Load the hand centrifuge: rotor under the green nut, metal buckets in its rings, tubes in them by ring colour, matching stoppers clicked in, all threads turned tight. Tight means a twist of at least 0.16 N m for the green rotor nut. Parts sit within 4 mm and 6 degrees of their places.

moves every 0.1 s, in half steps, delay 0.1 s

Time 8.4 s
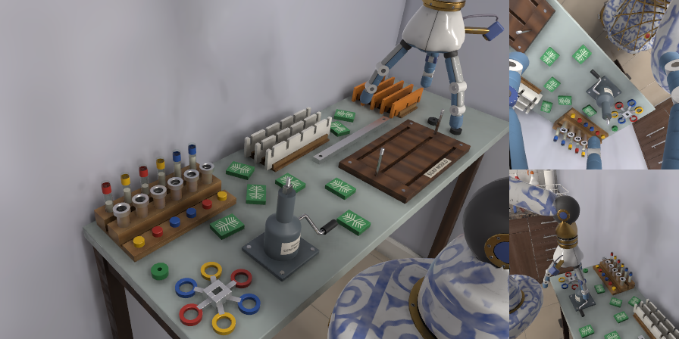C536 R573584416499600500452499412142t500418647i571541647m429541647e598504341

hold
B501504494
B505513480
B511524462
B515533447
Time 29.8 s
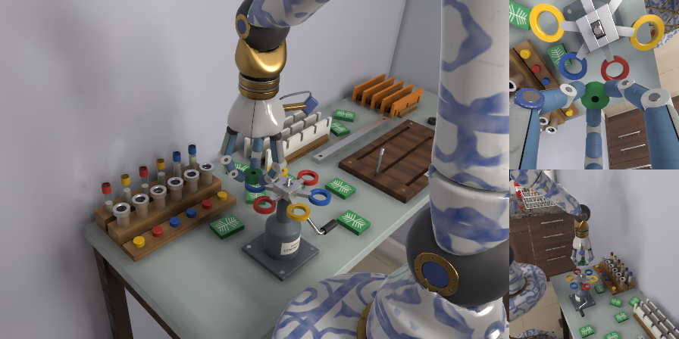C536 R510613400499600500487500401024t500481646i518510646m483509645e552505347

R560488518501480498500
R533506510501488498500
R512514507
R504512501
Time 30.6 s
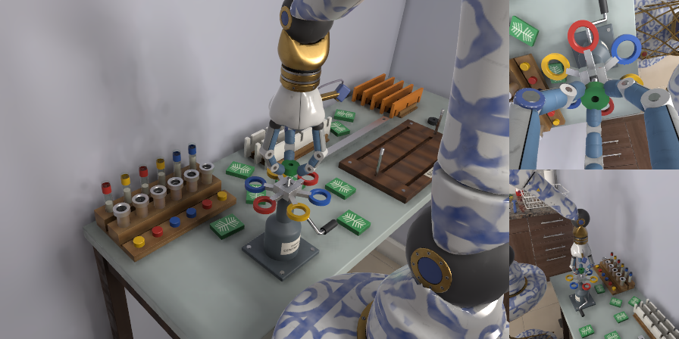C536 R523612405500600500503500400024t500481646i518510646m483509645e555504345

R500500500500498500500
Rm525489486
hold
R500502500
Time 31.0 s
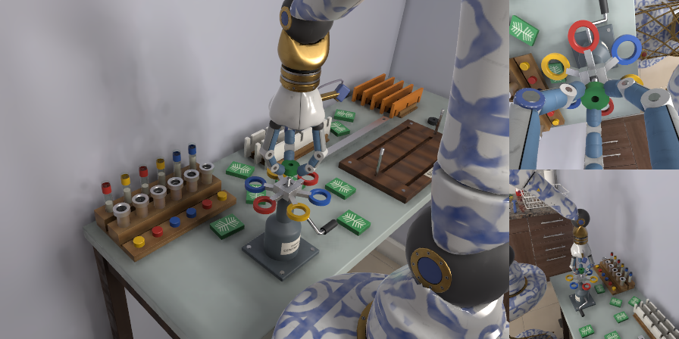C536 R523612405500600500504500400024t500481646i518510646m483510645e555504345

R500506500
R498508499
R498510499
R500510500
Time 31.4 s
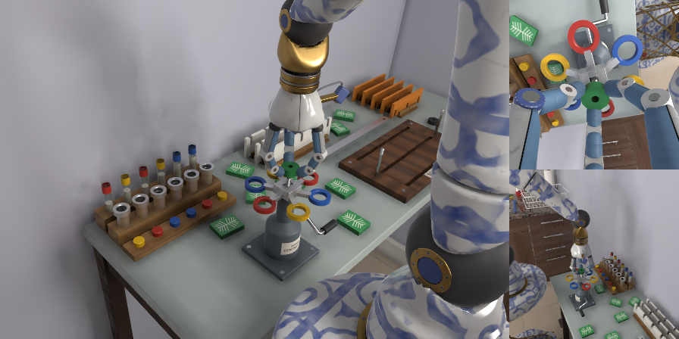C536 R523614405500600500504500400024t500481646i518510646m483510646e555504346

R499510502
R499510502
R500510500
R501512498
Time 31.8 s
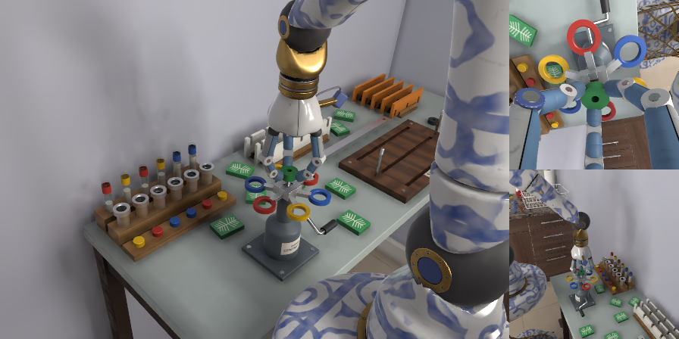C536 R523616405500600500504500400024t500481646i518510646m483510646e554504347

R500512500
R500508500
hold
R500500500
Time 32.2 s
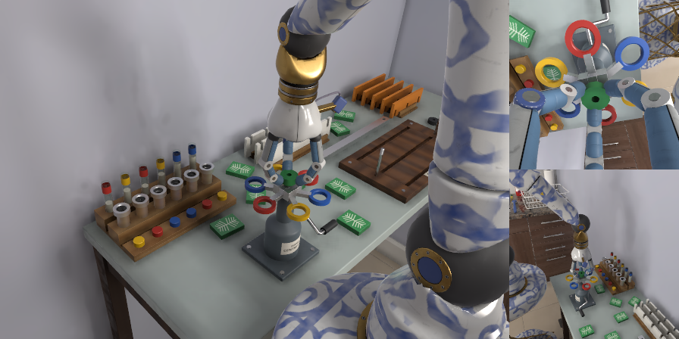C536 R523618405500600500504500400024t500481646i518510646m483510646e553505348

hold
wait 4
R500500500500548500500
R500500500500596500500
R500500500499616502500i473486483m523488486
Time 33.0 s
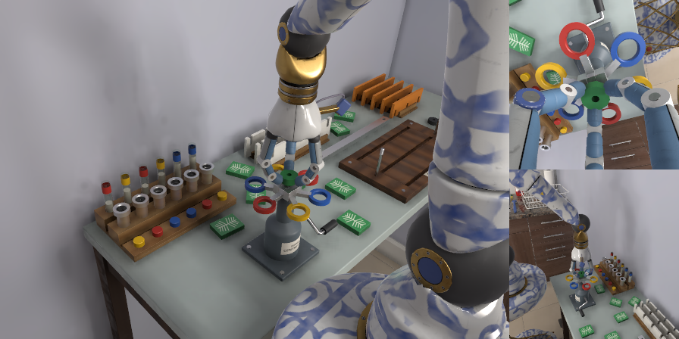C536 R523618405500600500481500402024t500481646i519509646m484510646e553505348

R500500500499618502500
R501500498500618500500
R501500498500618500500
R501500498500618500500
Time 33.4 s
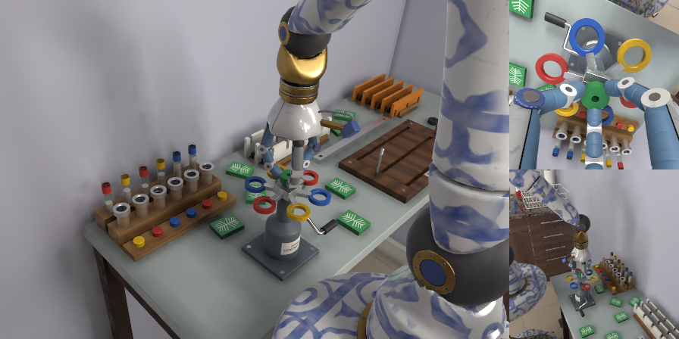C536 R524618405500600500414500450024t500481646i518510646m483510646e553505348

R501500498500618500500t501519490i472486482
R501500498502618501500
R499500497502618501500
R499500497500618500500
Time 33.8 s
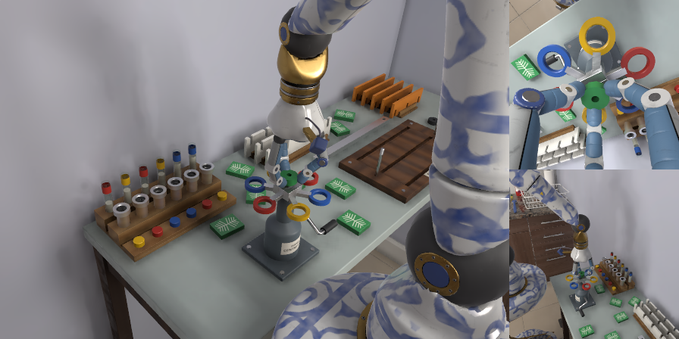C536 R524618405500600500405500532024t500481646i518510646m483510646e552505348

R498500499499618502500
R498500499500618500500
R498500499502618501500
R498500499502618501500
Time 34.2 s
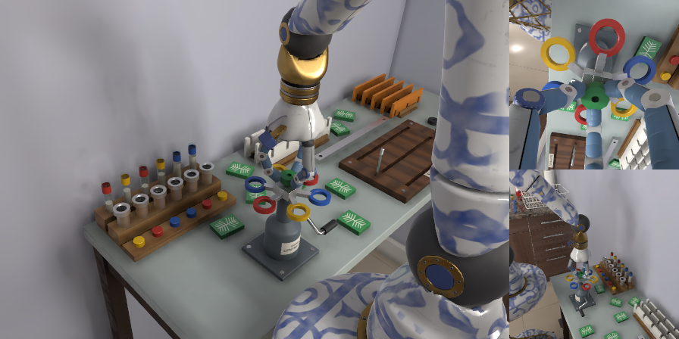C536 R524618405500600500463500593024t500481646i518510646m483510646e552505347

R498500499502618501500
R498500499500618500500
R500500500499618502500
R500500500499618502500
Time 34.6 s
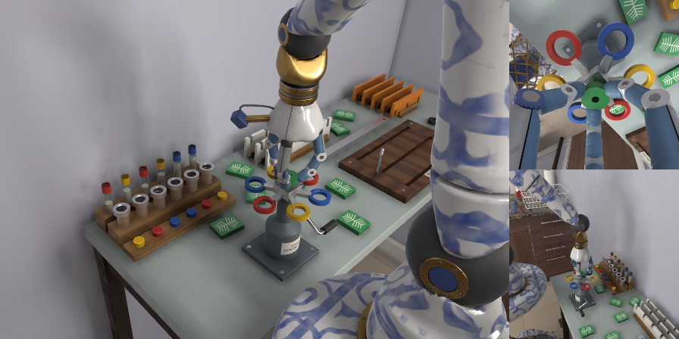C536 R524618404500600500545500589024t500481645i518511646m483510646e551505347

R498500499500618500500
R500500500500618500500
R500500500502618501500
R500500500500618500500
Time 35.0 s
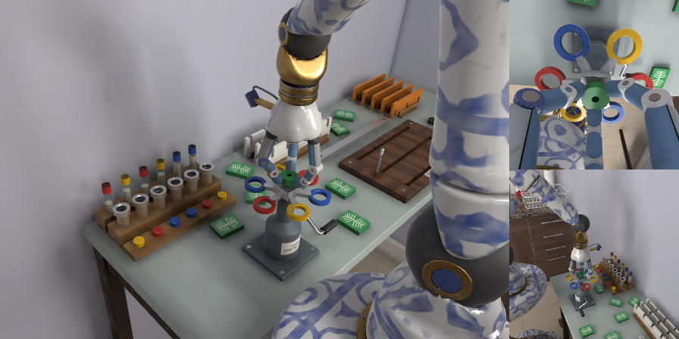C536 R523618404499600500599501514024t500481645i518510646m483510646e550505346

R500500500500618500500
R500500500500618500500
R500500500500610500500
R500500500500570500500
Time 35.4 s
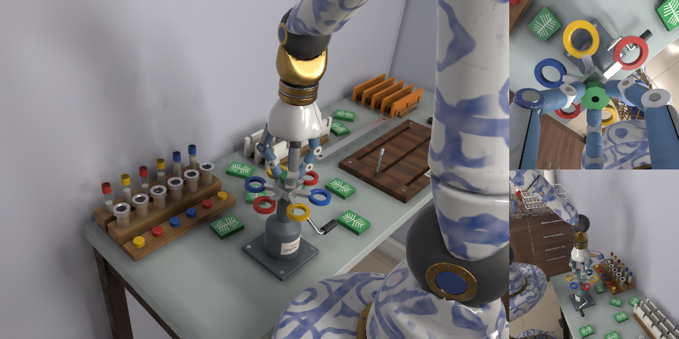C536 R523618405499600500582500443024t500481645i518510646m483510646e549505346

R500500500500528500500
hold
hold
Rt501514493i479488488m519491490
R500500500500498500500t500505498i492496497m507497497
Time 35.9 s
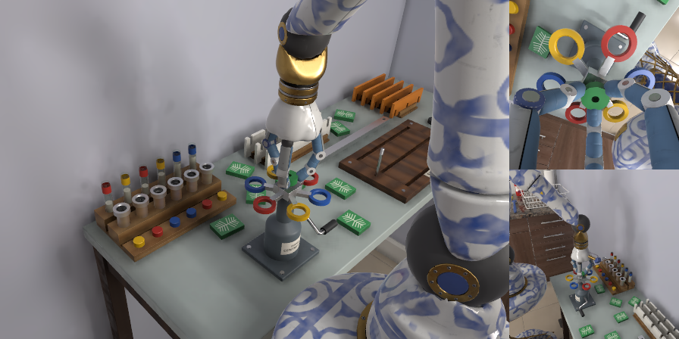C536 R523618405500600500568500427024t500481645i518510646m483510646e549505346

Rt500499500i501500500m499500500
R500500500500498500500t500499500i501501500m499501500
R500500500500496500500t500498500i501501500m499501500
R500500500500488500500t500498500i501501500m499501500
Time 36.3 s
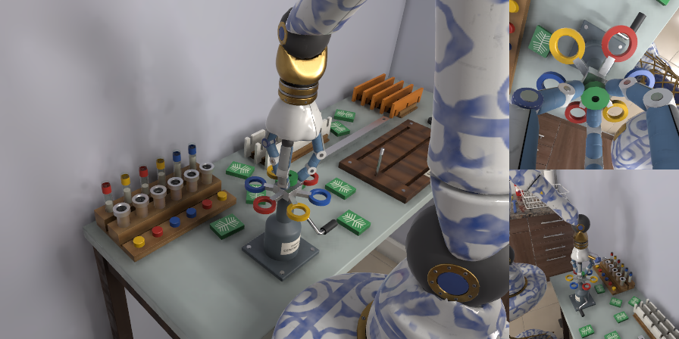C536 R523618405500600500569500428028t500479646i520512646m481511646e549505346

R500500500500450500500t500495500i504502500m495503500
R500500500500406500500t500495500i504502500m495503500
R500500500500384500500
R500500500500380500500t500497500
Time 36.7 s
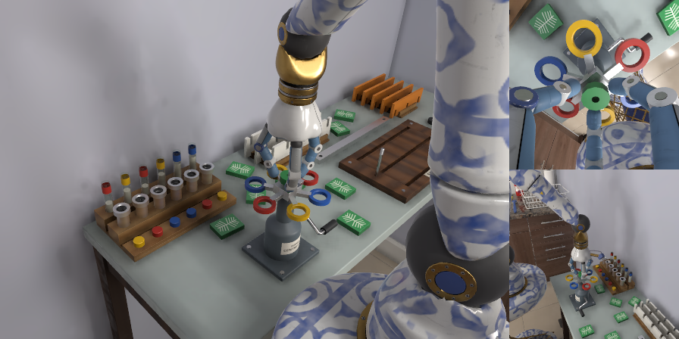C536 R523618405500600500594500466038t500474646i523514647m477513646e549505346

R500500500500380500500t500498501
R500500500500378500500
R500498500500378500500
R500498500500378500500
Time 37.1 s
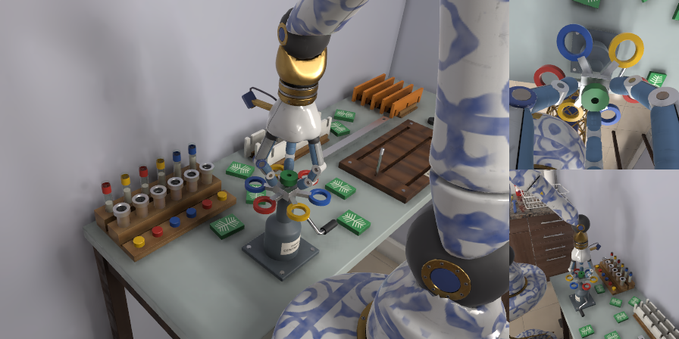C536 R523618405500600500580500560041t500471647i524514647m476514646e551505347

R502500501500378500500
R502500501500378500500
R500500500501378498500
R500500500501378498500
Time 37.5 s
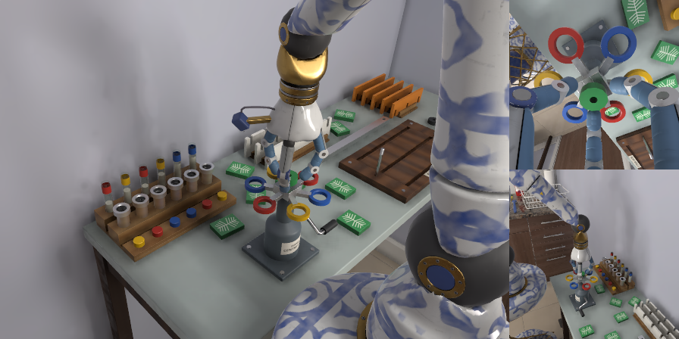C536 R523618405499600500515500599041t500471647i524514647m476514646e551505347

R500500500498380499500
R500500500498380499500
R500500500500378500500
R500498500500378500500
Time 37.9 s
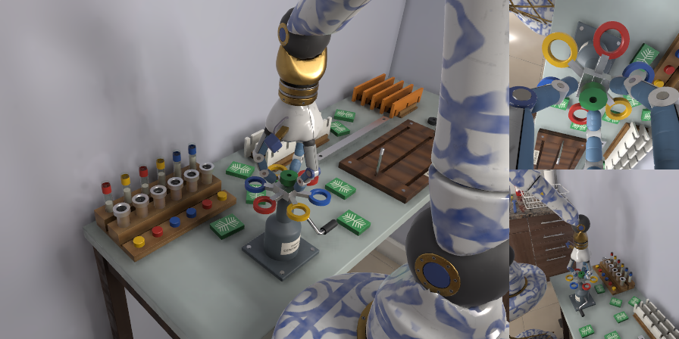C536 R523618405500600500433500574041t500471647i524514647m476514646e552505348

R500498500500378500500
R500500500501380498500
R501500498501380498500
R500500500498378499500
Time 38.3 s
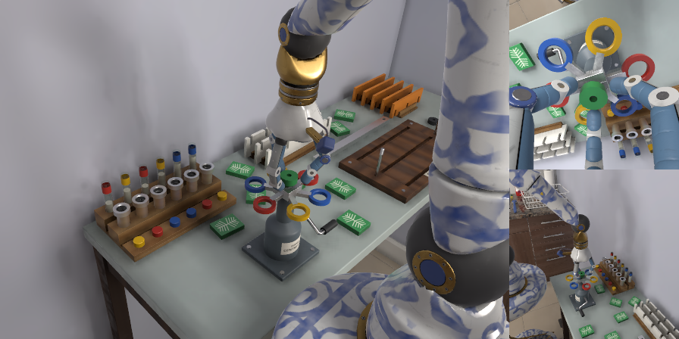C536 R523618405500600500400500496041t500471647i524514647m476514646e553505348

R500500500498378499500
R500500500500378500500
R500500500500378500500
R502500501500388500500
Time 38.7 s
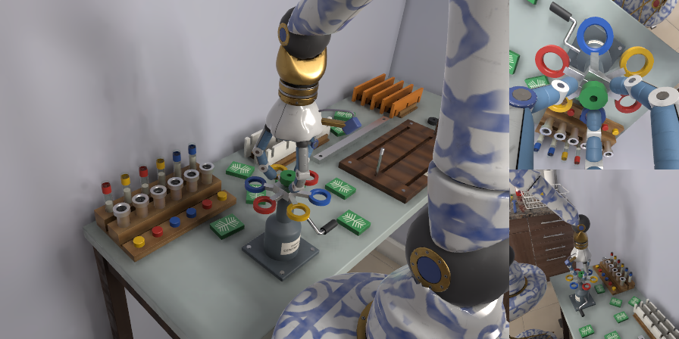C536 R523618405500600500440500420041t500471647i524514647m476514646e553505349

R500500500500428500500
R500498500500472500500
hold
R500500500
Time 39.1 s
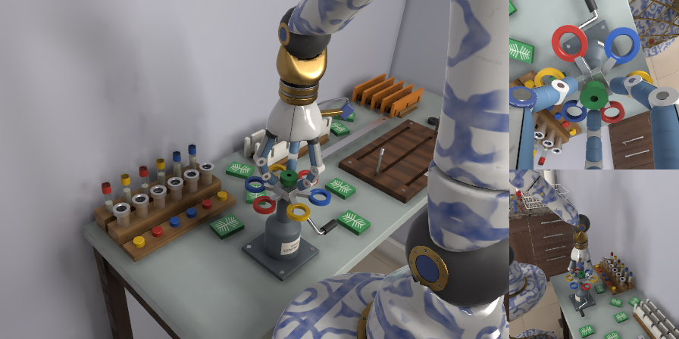C536 R523618405500600500479500402041t500471647i524514647m476514646e554505349

Rt500503500i498499500m502499500
Rt500506500i496497500m504498500
R500500500500502500500
Rt500506500i496498500m504498500
R500500500500502500500t500506500i495498500m504498500
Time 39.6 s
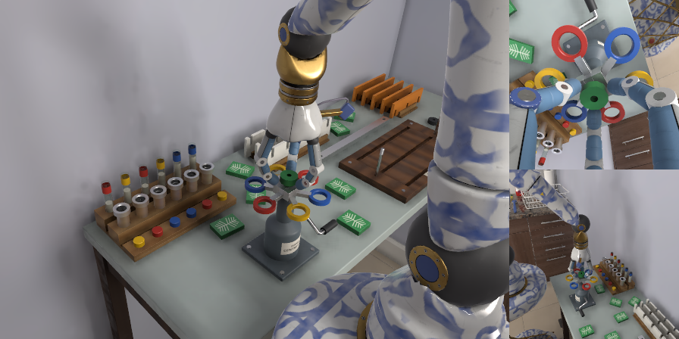C536 R523618405500600500479500402033t500476647i522512647m478512646e554505349

R500500500500504500500t500501499i495498500m504498500
Ri499500500m504498500
R501500498500502500500t500504499i498499499m501499500
R500500500500510500500t500512496i488493494m510494495
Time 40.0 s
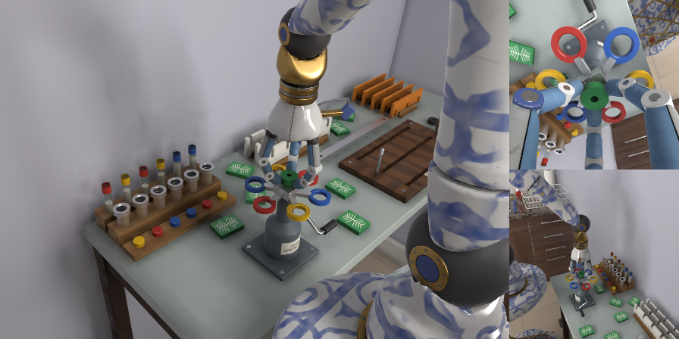C536 R523618405500600500477500403029t500477647i519511647m482511647e554505349

R500500500500550500500t500519493i480489489m517490490
R498500499500594500500t500518492i480489489m518489489
R498498499500616500500t500518492i479489488m518488489
R498498499500622500500t500519490i476488486m520487487
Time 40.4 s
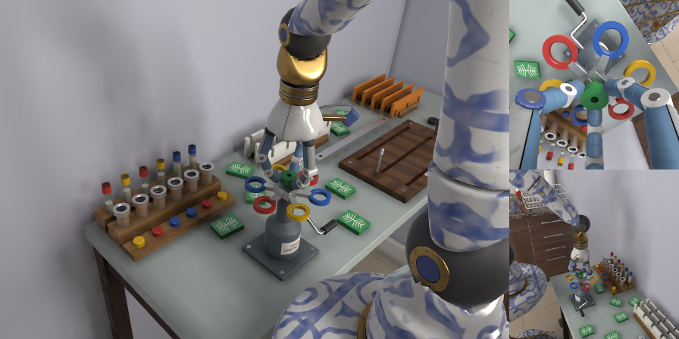C536 R524618405500600500445500416025t500480647i519510646m483511646e554505349

R498498499502622501500t500522489i474487484m523485485
R498498499502622501500t500522488i473487483m524485484
R498498499500622500500
R497498501499622502500
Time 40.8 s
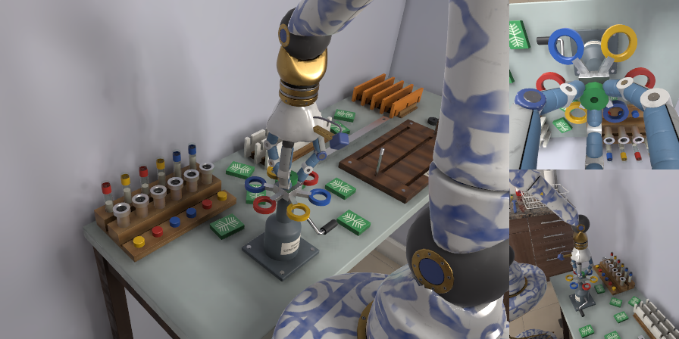C536 R524618405500600500401500489024t500480647i518509646m483510646e553505348

R497498501501622503500
R497498501502622501500
R497498501500622500500
R497498501500622500500
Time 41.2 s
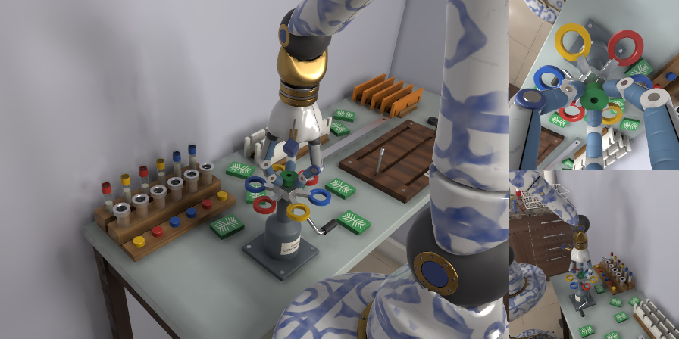C536 R524618405500600500428500570024t500480646i518509646m483510646e552505348

R499498502502622501500
R499498502502622501500
R499498502501622503500e491500495
R499498502502622501500i473488484m524484484
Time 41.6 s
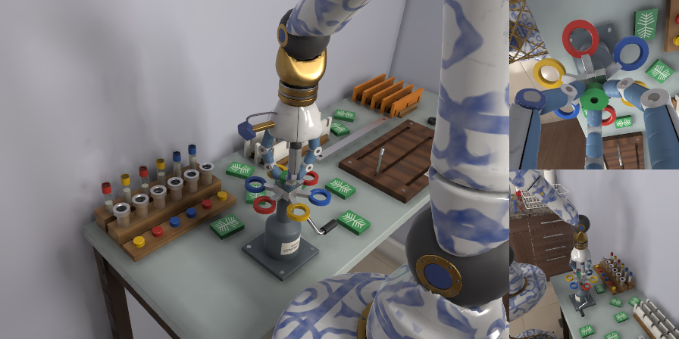C536 R523618405500600500520500598024t500480646i518509646m483510646e551505348

R499498502500622500500
R501498503500622500500
R502498501502620501500
R502498501502620501500
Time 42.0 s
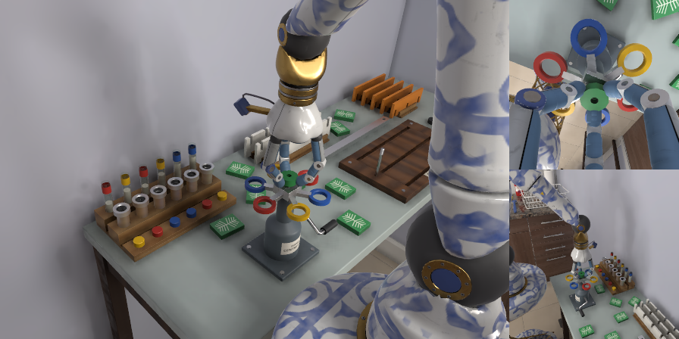C536 R523618405500600499583500556024t500481646i517510646m482510646e549505347

R502498501500622500500
R500498500500622500500
R501498498500622500500
R501498498500612500500
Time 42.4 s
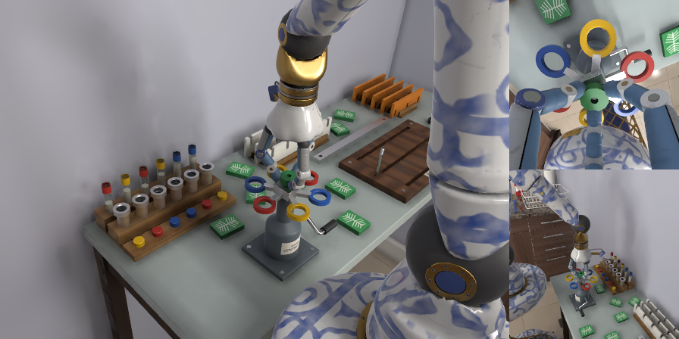C536 R523618405500600500596500472024t500481646i517510646m482510646e549505347

R501498498500572500500
hold
hold
R501498498500500500500
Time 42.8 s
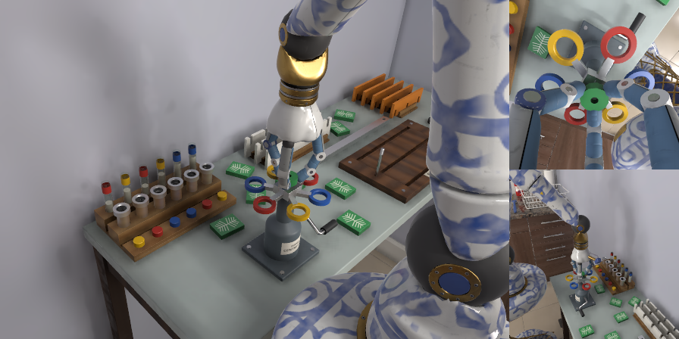C536 R523618405499600500568500427024t500481646i517510646m482510646e548505346

hold
Rt500516493i479490489m519487489
Rt500506498i493497497m507495497
R501498498500496500500t500499500i501500500m499500500
Ri501501500m499501500
Rt500499500i501501500m499501500
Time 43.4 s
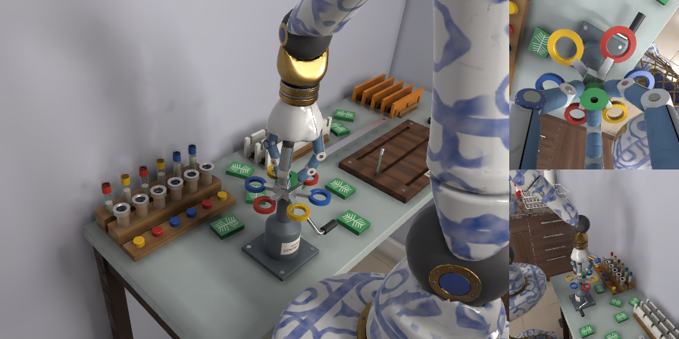C536 R524618405499600500569500427028t500478647i519511647m481511646e548505346

R500500500500498500500t500499499i501501499m499501499
R500500500500488500500t500495499i504503499m495503499
R500500500500448500500t500493499i505503500m495503500
R500498500501406498500
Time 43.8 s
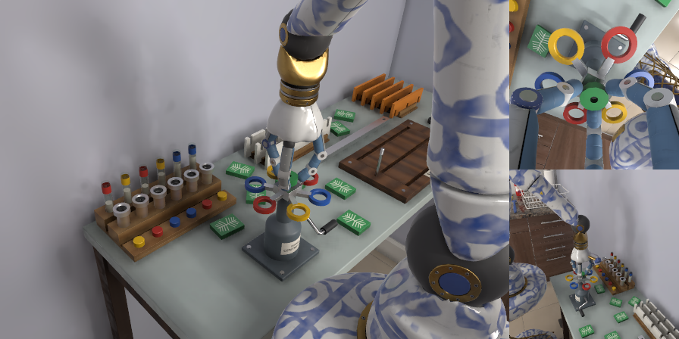C536 R524618405499600500571500430032t500476646i520512646m480512646e548505346

R500498500501384498500t500498501m498501501
R500500500500380500500
R500500500498380499500t500501500
R500500500498380499500
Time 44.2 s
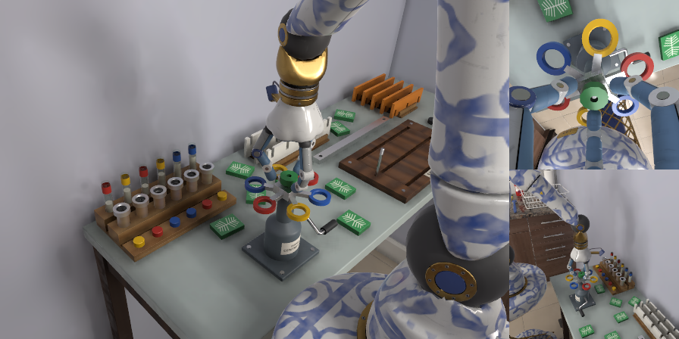C536 R523618405500600500600500499041t500471647i524514646m475514646e549505347

R500500500500378500500
R500500500500378500500
R500500500500378500500
R500500500498378499500
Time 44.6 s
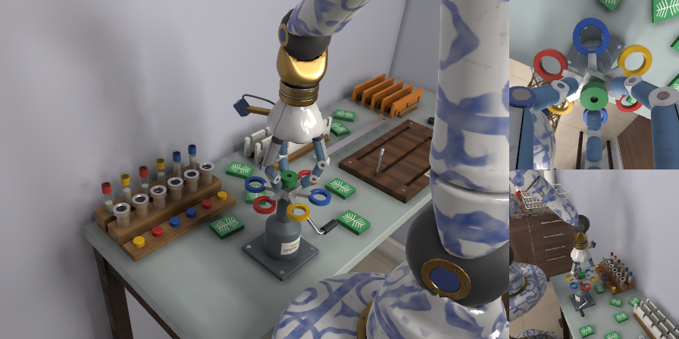C536 R523618405500600500565500576041t500472646i525514646m475514647e550505347

R500498500498380499500
R500498500500378500500
R500500500500378500500
R500500500500380500500
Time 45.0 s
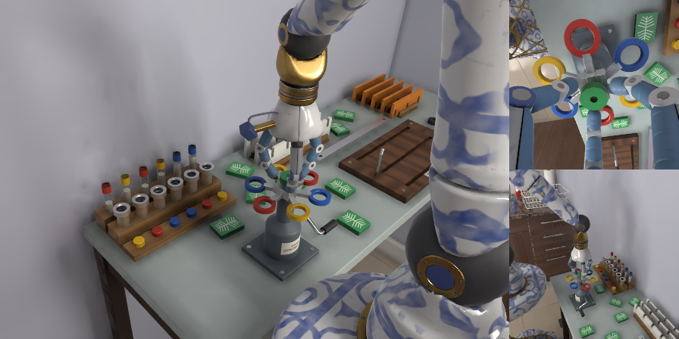C536 R523618405500600500482500598041t500472646i525514646m475514647e551505348

R499500502500380500500
R500500500500378500500
R500500500501378498500
R500500500501378498500
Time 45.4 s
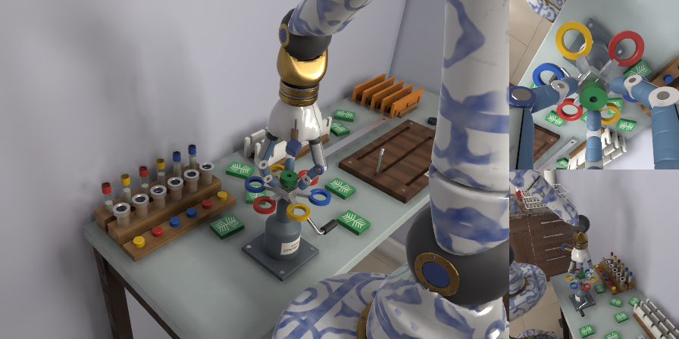C536 R523618405499600500413499549041t500472646i525514646m475514647e552505348

R500498500498378499500
R500498500498378499500
R500500500500380500500
R500500500500380500500
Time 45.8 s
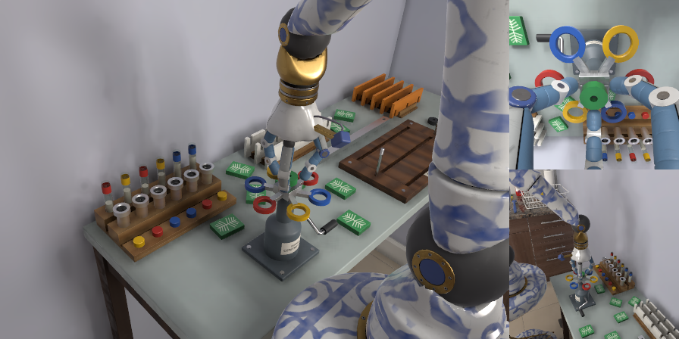C536 R523618405500600500407500463041t500472646i525514646m475514647e553505349

R500500500500378500500
R500500500500386500500
R500500500500428500500
R500500500500472500500
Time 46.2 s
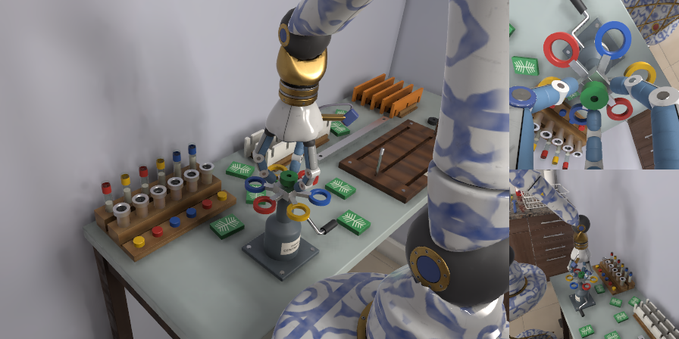C536 R523618405500600500468500405041t500472646i525514646m475514647e553505349

hold
hold
Rt500502500i498499500m502499500
R500498500500502500500t500504500i496498500m504498500
R500498500500504500500t500504500m504498500
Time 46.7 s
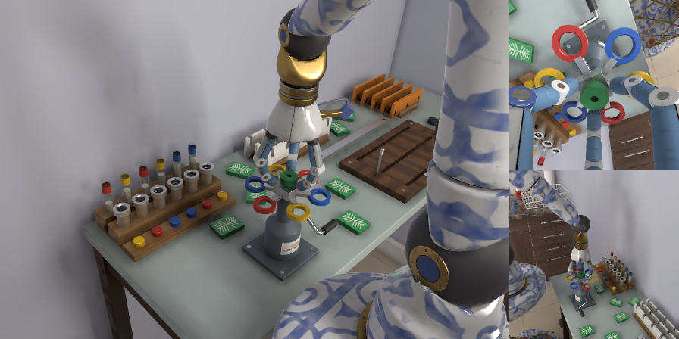C536 R523618405500600500480500402040t500472646i524514647m476514647e554505349

Rt500504500i496498500m504498500
R500500500500502500500t500504500i496498500m504498500
R500500500500502500500t500504500i496498500m504498500
R500500500500504500500t500504500i500500499m504497500
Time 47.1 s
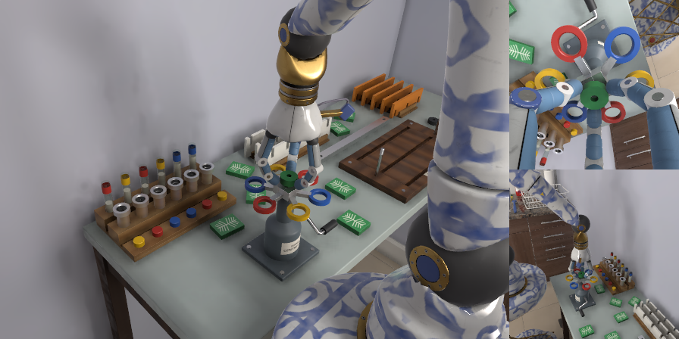C536 R523618405500600500478500403031t500477646i520512647m480512647e554505349

R500500500500512500500t500499500i501500500m504497500
R500500500500550500500t500507497i489494495m509494495
R500500500500594500500t500514493i480489490m516490490
R502500501500616500500t500514494i483490492
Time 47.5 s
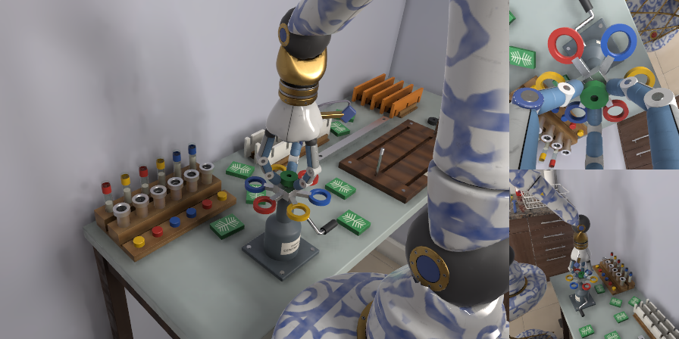C536 R523618405500600500463500407027t500478647i520511646m483511647e554505349

R502500501500620500500t500515493i482490491m517489490
R500500500500622500500t500517492i480488489m519487488
R500500500500622500500t500519491i478486487m521485486
R500498500500622500500t500521490i476485485m524484484
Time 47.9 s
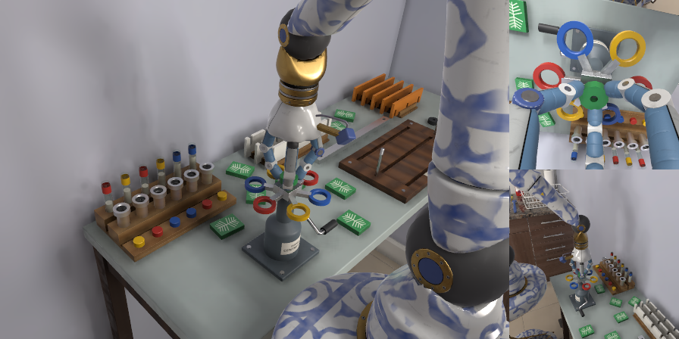C536 R523618405500600500405500468024t500479646i517511646m484511646e553505349

R500498500500622500500
R500500500500622500500t500521489i477485485m523484484
R501498498502622501500
R501498498502622501500
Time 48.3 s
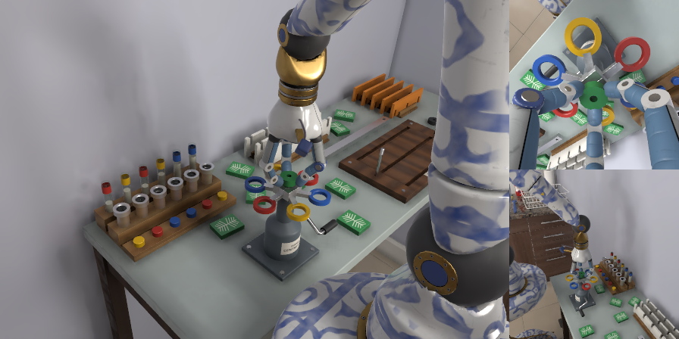C536 R523619405500600500415500553024t500479646i517510646m484510646e552505349

R498498499500622500500
R498498499499620502500
R498498499502622501500i477484485m523483483
R498498499502622501500
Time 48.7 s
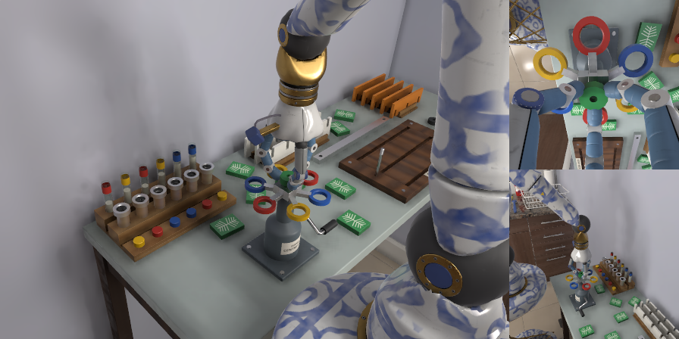C536 R524619405500600500498500600024t500480646i517511646m484510646e551505348

R498500499500622500500
R498498499500622500500
R498498499502620501500
R498498499502622501500i478484485m523482483
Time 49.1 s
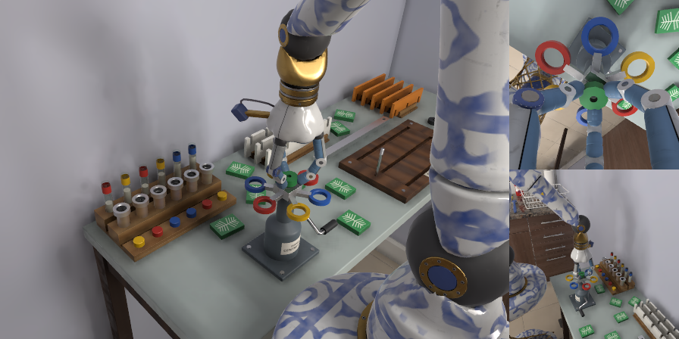C536 R524619405500600499569500573024t500480646i517511646m484510646e550505348

R497498501502622501500e489502494
R497498501500622500500
R497498501500620500500
R497500501502622501500
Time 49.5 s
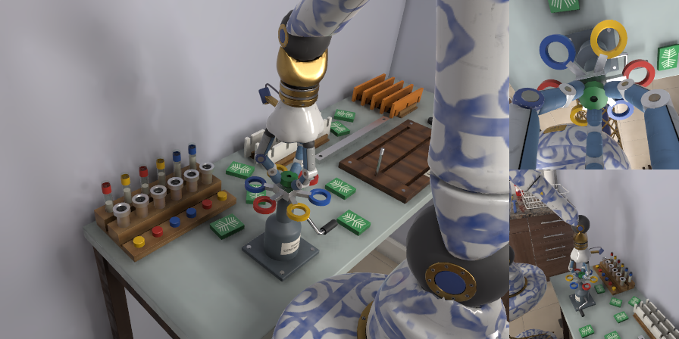C536 R524619405500600499598500482024t500480646i517511646m484510646e548505347

R497498501502614501500
R499498502500572500500
R499498502500528500500i478483486m522482484
hold
